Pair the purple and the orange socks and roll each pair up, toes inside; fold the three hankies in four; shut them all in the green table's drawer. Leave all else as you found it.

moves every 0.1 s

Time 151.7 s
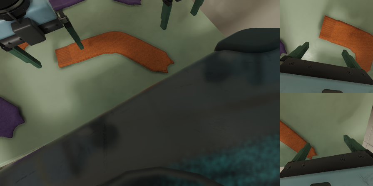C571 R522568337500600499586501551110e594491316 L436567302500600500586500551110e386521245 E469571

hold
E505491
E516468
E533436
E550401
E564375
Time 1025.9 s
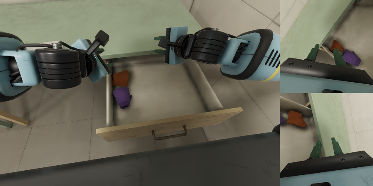C558 R509574354451547573493414551038e609552290 L460574337515557581548567444048e380526273 E492558

R491502496505499501500 L497500506511510509497e494504495
R489501495505499501500 L497500506511509509500e495503496
R488503494505498502500 L498502505511509509500
R488504494505498502500 L498503506510509508500
R488504495505499501500 L499504505510510508496
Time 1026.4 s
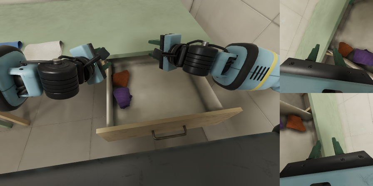C558 R503576351448539576494410542038e606558291 L459575340522543587527584452041e376529271 E492558

R487503494505499501500 L498504505511510509500
R486503494505499502503 L498505505511509509500
R486504494505499502500 L499506505510509509500
R487504494505499501500 L500507505509509508500
R492503496503499501500 L500505504506505505500
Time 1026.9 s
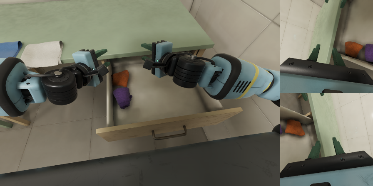C558 R496578348446531578495406535041e601564292 L458578342530532590506593465041e374533268 E492558

L500502501502502501500
hold
hold
hold
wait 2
B500503500
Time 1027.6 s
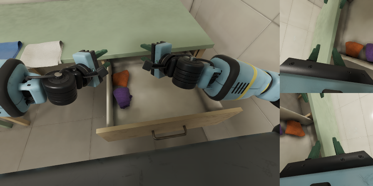C558 R495578348445530578496406534041e601565292 L458578343532531590505594466041e373534268 E492558

B500506500
B500510500
B500513500
B500516500
B500519500
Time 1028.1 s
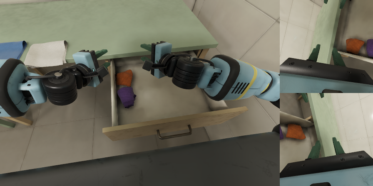C558 R495578348445530578496406534041e602565292 L458578343532531590505594466041e374534268 E492558

B500522500
B500525500
B500527500
B500529500
B500531500
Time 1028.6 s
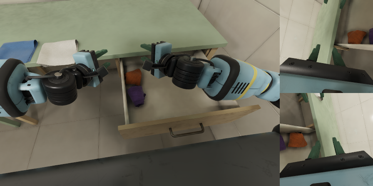C558 R495578348445530578496406534041e601565292 L458578343532531590505594466041e373534268 E492558

B500533500
B500535500
B500537500
B500538500
B500539500
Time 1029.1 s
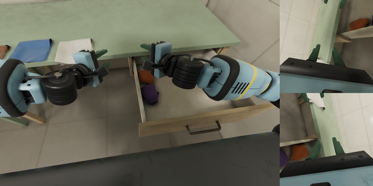C558 R495578348445530578496406534041e603565292 L458578343532531590505594466041e375534268 E492558

B500539501
B500539501
B500539500
B500540500
B500540500
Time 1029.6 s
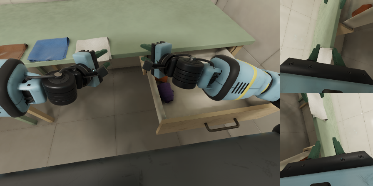C558 R495578348445530578496406534041e603565292 L458578343532531590505594466041e376534268 E492558

B500539500
B500538500
B500536500
B500534500
B500533500
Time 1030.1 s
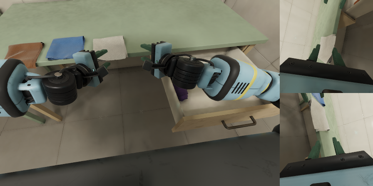C558 R495578348445530578496406534041e603565292 L458578343532531590505594466041e375534268 E492558

B500531500
B500529500
B500527500
B500524500
B500521500
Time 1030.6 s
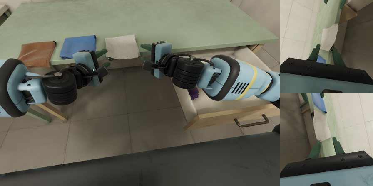C558 R496578348445530578496406534041e602565292 L458578343532531590505594466041e375534268 E492558

B500518500
B500515500
B500512500
B500509500
B500506500
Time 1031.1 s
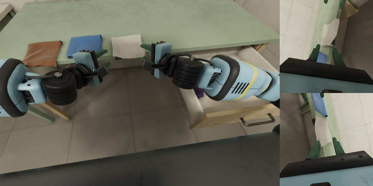C558 R495578348445530578496406534041e601565292 L458578343532531590505594466041e374534268 E492558

hold
hold
hold
Re499495502
Re501486505
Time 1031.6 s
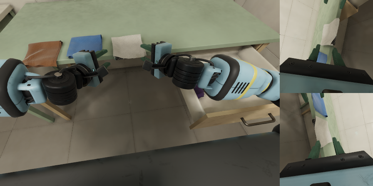C558 R495578348445530578496406534041e601565292 L458578343532531590505594466041e373534268 E492558

Re502479507
Re501476507
Re500476507
Re499475507
Re499477506
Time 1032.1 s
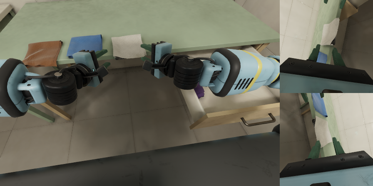C558 R496578348445530578496406534041e601552295 L458578343532531590505594466041e373534268 E492558

Re498479505
hold
hold
hold
hold
R499508501503502500504 L505509503502498501505
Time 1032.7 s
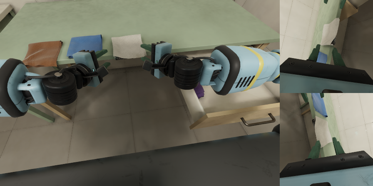C558 R496578348445531578496406534041e601547297 L458578343532531590505594466041e373534268 E492558

R499517503505504499509e491515503 L509517506504496502512
R499522506505505499500e489517503 L511521509505495502500
R499519509506506499505e488517503 L510518510506494502507
R499517509506505499500 L509516510506494502500
R499516510506505499500 L508515511505495502500
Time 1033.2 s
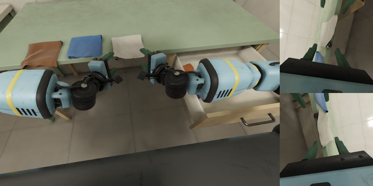C558 R495588351453524585496403525055e595556298 L463587347522523595504597475060e383545276 E492558

R498514514505504500500 L507513513504496502500
R497513517504503500500 L506512515503497502504
R497512522503503500500 L505510517503498501500
R497510523503502500500e488506504 L504508517503498501500e514507507
R498506515502501500500e492502503 L502505511e509503505
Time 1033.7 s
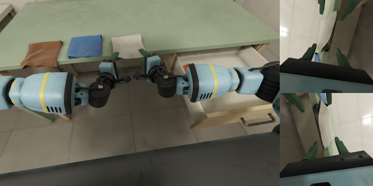C558 R494595361458517589497402518055e589562299 L466593355517518597502598482064e391551280 E492558

L501501504501499500500e503500502
hold
hold
R500500501
R500500503 L500500503
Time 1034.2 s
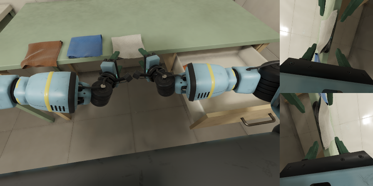C558 R493595363458517589497402517055e588562300 L467593356516517597502598483064e392551281 E492558

R499499504 L499500505
R498499504 L499500506
R498500505 L499500505
R499500505 L500500505500501500500
R499500505 L499500506
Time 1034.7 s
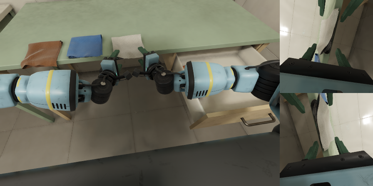C558 R493595365458517589497402517055e587562300 L466593359516517597502598483064e393551281 E492558

R499500504 L499500506
R498500504 L500500506
R499500505 L500500506
R499500505 L499500506
R499500505 L499500505
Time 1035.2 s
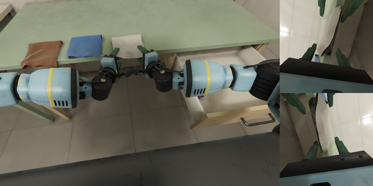C558 R492595368458517589497402517055e586562301 L466593363516517597502598483064e393551281 E492558

R499500505 L499500505
R499500505 L499500506
R498500504 L499500506
R498500504 L499500506e503497502
R499500504 L499500504
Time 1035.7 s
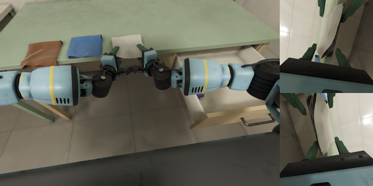C558 R491595370458517589497402517055e585562301 L465594366516517597502598483064e394551282 E492558

L500499502
hold
hold
hold
R500500499500501500491 L500500499500500500488
R500499497500501500481 L500501499500500500476
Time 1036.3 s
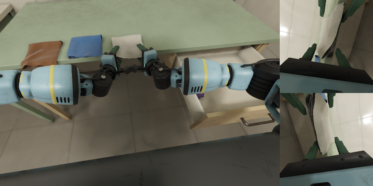C558 R492595371459517589497402517054e584562301 L465593366516517597502598483064e394550282 E492558

R499500496 L500501498
R500500497500500500487 L500501498500500500478
R500500498
R501500498500500500491 L500501499500500500490
hold
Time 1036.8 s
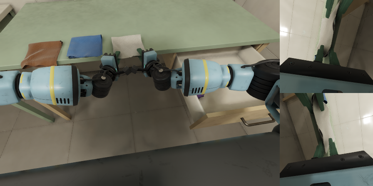C558 R492595369459517590498402517017e585562301 L466594365516517597502598483018e394551282 E492558

R500500499
R500500499500500500492 L500500499500500500491
hold
R500501499 L500501500
L500501500
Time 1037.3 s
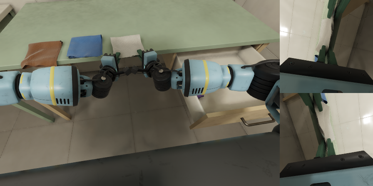C558 R492595368459517590498402517008e585562301 L466594365516516597502599483008e394551282 E492558

hold
R500500500500500500495 L500500500500500500495
hold
hold
hold
R500500500
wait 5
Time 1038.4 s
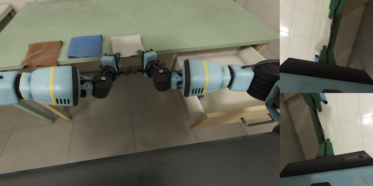C558 R491595368459517590498402517003e585563301 L466594365516516597502599483003e394551282 E492558

R500494500498499500500e500491503 L500495500497500500500
R500488500496499500500 L500489500495499499500
R500485500495500500500 L500484500495499499500
R500485500495500499500 L500484501495500499500
R500484502494500499500 L499483502494500499500
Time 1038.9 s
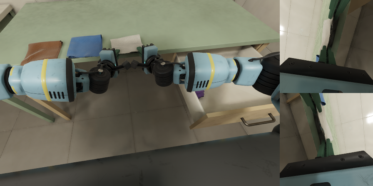C558 R491589368458523588497403523003e586556302 L466588365516523596504597476003e393545282 E492558

R500483502492500499500 L500483502492500499500e499476501
R500482502490500498500 L500482503490500499500e500473501
R500481503490500498500 L500481503490500499500e500471500
R500481503490499498500 L499481503490500499500
R500481503491499499500 L500480503491500499500
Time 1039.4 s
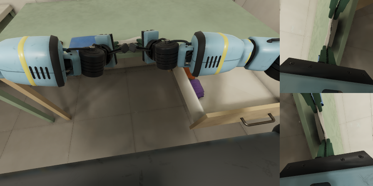C558 R491581370459536584495407537003e587544304 L465580366516536592505592462003e392532282 E492558

R500481502491500499500 L500480503491500499500
R500481501490500498500e496472502 L500480501491500499500
R500480499490500498500e496470501 L500479500491500499500
R500480498491500499500 L500479499491500499500
R501479498491500499500 L500478499491500499500
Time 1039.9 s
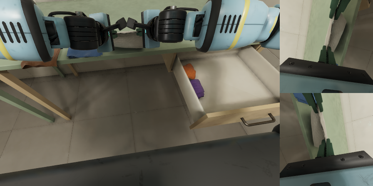C558 R491569370460552575493416554003e586530305 L465568367517552584508584446003e393519281 E492558

R501478499491500498500 L500478499491500499500
R500479498491500498500 L500479499491500499500e505477495
R500481498491500499500 L500480499491500498500
R500484498491500499500 L500484499491500499500
R500488498491500498500 L500488497491500499500
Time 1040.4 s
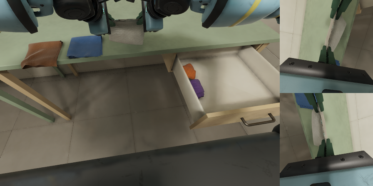C558 R491558370461564566491426567003e584521304 L465557367519565574509574433003e396509278 E492558

R501491495494500499500 L501491494494500499500
R502493490497500500500 L501493491496500499500
R503495484497500500500e505491496 L502495484
R503496479497500499500 L503496479498500500500
R504497474498500499500 L503497474497500500500e494489491
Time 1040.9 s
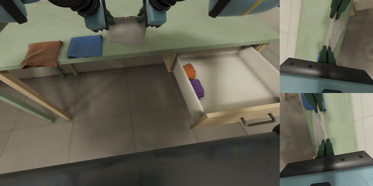C558 R492554364462569561490431572003e585516302 L466553361520569569510569428003e394505276 E492558

R504499473498500500500 L503498473
R503499483 L503499482498500500500
hold
R500501500
hold
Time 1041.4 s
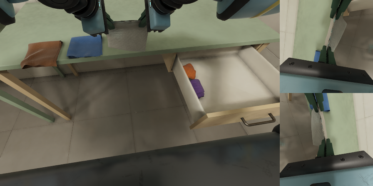C558 R493553356462571559490433574003e588515301 L467552352520572567510566426003e393502274 E492558

hold
hold
hold
hold
hold
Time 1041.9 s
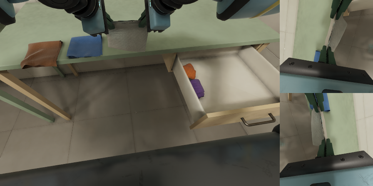C558 R493553356462571559490433574003e588515301 L467552352520572567510566426003e393502274 E492558

hold
hold
hold
hold
hold
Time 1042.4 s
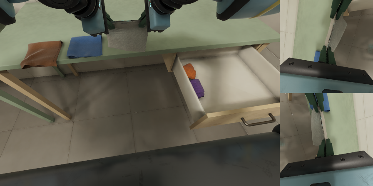C558 R493553356462571559490433574003e588515301 L467552352520572567510566426003e393502274 E492558

hold
hold
hold
hold
hold
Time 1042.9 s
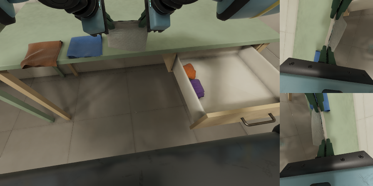C558 R493553356462571559490433574003e588515301 L467552352520572567510566426003e393502274 E492558

hold
hold
hold
hold
hold
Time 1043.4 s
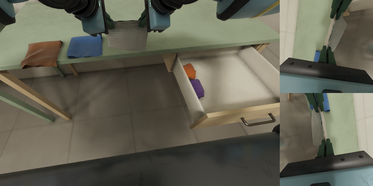C558 R493553356462571559490433574003e588515301 L467552352520572567510566426003e393502274 E492558

hold
hold
hold
hold
hold
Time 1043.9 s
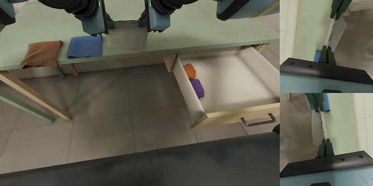C558 R493553356462571559490433574003e588515301 L467552352520572567510566426003e393502274 E492558

hold
B500499500
B500497500
B500493500
B500489500
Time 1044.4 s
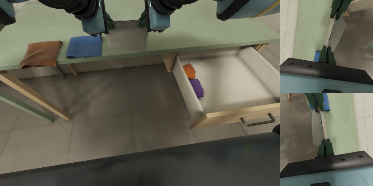C558 R493553356462571559490433574003e588515301 L468552352520572567510566426003e393502274 E492558

B500486500
B500483500
B500481500
B500478500
L500500500 B500475500
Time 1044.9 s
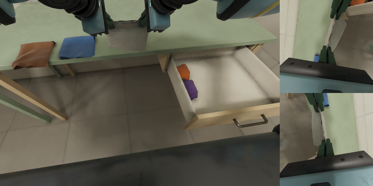C558 R493553356462571559490433574003e589515301 L467552352520572567510566426003e394502274 E492558

B500473500
B500470501
B500468501
B500466500
B500465500
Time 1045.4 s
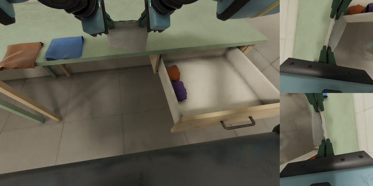C558 R493553356462571559490433574003e588515301 L467552352520572567510566426003e393502274 E492558

B500463500
B500462500
B500462500
B500461500
B500460500
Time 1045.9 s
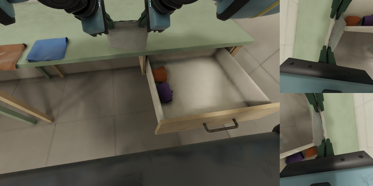C558 R493553356462571559490433574003e588515301 L467552352520572567510566426003e393502274 E492558

B500460501
B500460501
B500461500
B500462500
B500462500
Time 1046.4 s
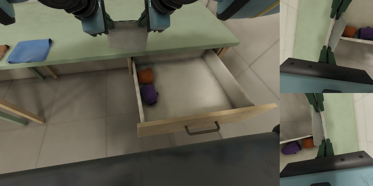C558 R493553356462571559490433574003e588515301 L467552352520572567510566426003e393502274 E492558

B500463500
B499465500
B499467501
B500469501
B500471500
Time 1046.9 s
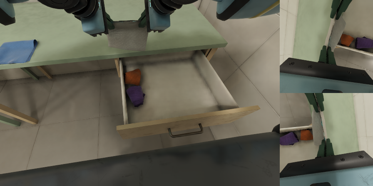C558 R493553356462571559490433573003e588515301 L467552352520572567510566426003e393502274 E492558

B500473500
B500475500
B500478500
B500481500
B500484500
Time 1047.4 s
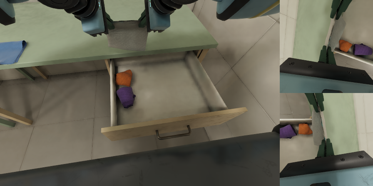C558 R493553356461571559490433574003e588515301 L467552352520572567510566426003e392502274 E492558

B500487500
B500490500
B500493500
hold
hold
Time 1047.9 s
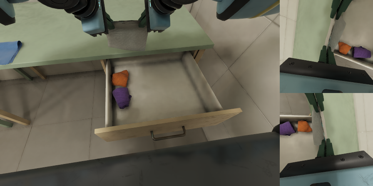C558 R493553356461571559490433574003e588515301 L467552352520572567510566426003e392502274 E492558

hold
hold
hold
hold
R512504498499500500500 L512505498
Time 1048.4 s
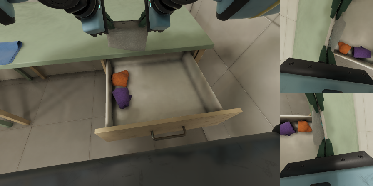C558 R493553356462571559490433574003e588515301 L467552352520572567510566426003e393502274 E492558

R525509497 L525509496499500500500
R531513497498500499500 L532512495498500500500
R529514497 L529513496
R526515498498500499500 L526515497e523502511
R525516499498500499500 L525516498499500499500
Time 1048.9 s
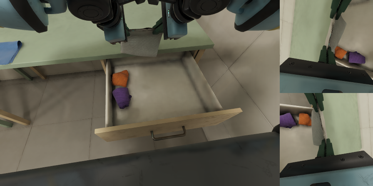C558 R507560354462573558490435575003e600520296 L481558351520573566511565425003e403504280 E492558

R525517500 L525517500
R524518501499500500500e520508488 L525519501498500500500
R524521501498500500500e518507488 L524521501
R523523501 L523522501499500500500
R521524502498500500500 L522523501499500499500
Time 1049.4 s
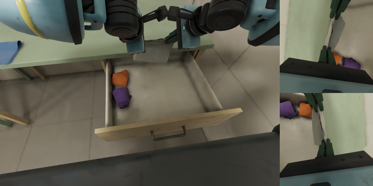C558 R520570354463574556489437577003e610525290 L494569351520574564511563423003e415509286 E492558

R520524502 L520524501
R517525502 L517525502499500500500e518513507
R514526502499500499500 L514526502e518512506
R511526504 L511527503
R509528506501500500500 L509528505
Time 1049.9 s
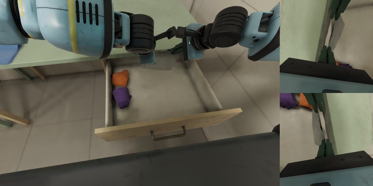C558 R529584355463576554489438578003e614531287 L503583352520575563511562422003e425517290 E492558

R507529508502500501500 L507529508501500500500
R505530509 L505529509502500500500
R503526510501500500500 L503527509502500500500
R501523510502500500500 L502523509502500500500e508514502
R500519510502500501500 L500520510502500500500
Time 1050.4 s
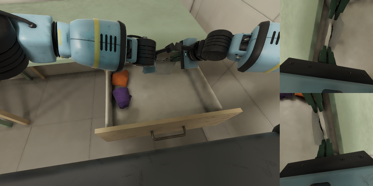C558 R532599360463574556489436576003e614539287 L506597357520573565511564424003e430527292 E492558

R500516510503500501500e495506504 L500516510502500500500
R499514511503500500500 L499514510503500500500
R498513510503500500500 L499513510503500501500
R498512511503500501500 L499513511503500501500
R498509512503500501500 L498510511503500500500
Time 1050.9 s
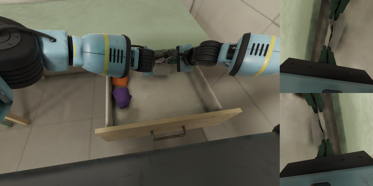C558 R531607366462570560490432573003e611543290 L505605362520570569510568427003e433534292 E492558

R498507512503500500500 L497507512503500500500
R498505511503500500500 L497505512503500500500
R498502507 L499502507
hold
hold
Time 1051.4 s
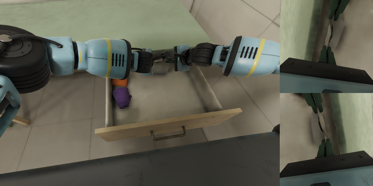C558 R530609370461568563490429570003e609545291 L504608367520567571510571430003e434538292 E492558

L500500500
hold
hold
hold
hold
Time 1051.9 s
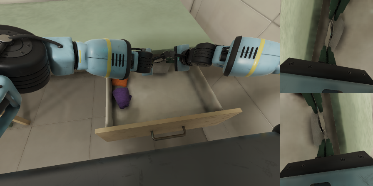C558 R530609370461568563490429570003e609545291 L504608367520567571510571430003e434538292 E492558

hold
hold
hold
hold
hold
